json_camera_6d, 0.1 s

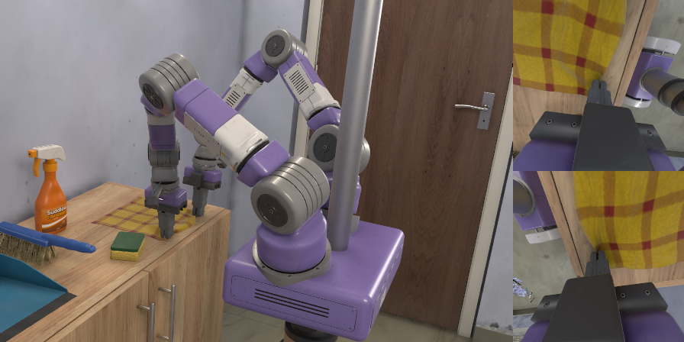R -162 112 1738, -14 97 19, -92 -20 34, 2. L -227 155 1586, -3 90 43, 92 19 -34, 2. Camera 668, 8 -95 -31
{"right": {"position": [-0.162, 0.112, 1.738], "rotation": [-0.363, 0.125, -0.923, -0.921, -0.198, 0.335], "gripper": 0.002}, "left": {"position": [-0.227, 0.155, 1.586], "rotation": [0.386, -0.385, 0.838, 0.922, 0.190, -0.338], "gripper": 0.002}}

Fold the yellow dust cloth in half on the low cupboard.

{"right": {"position": [-0.151, 0.107, 1.732], "rotation": [-0.364, 0.123, -0.923, -0.921, -0.194, 0.337], "gripper": 0.003}, "left": {"position": [-0.217, 0.151, 1.580], "rotation": [0.387, -0.385, 0.838, 0.922, 0.190, -0.338], "gripper": 0.003}}
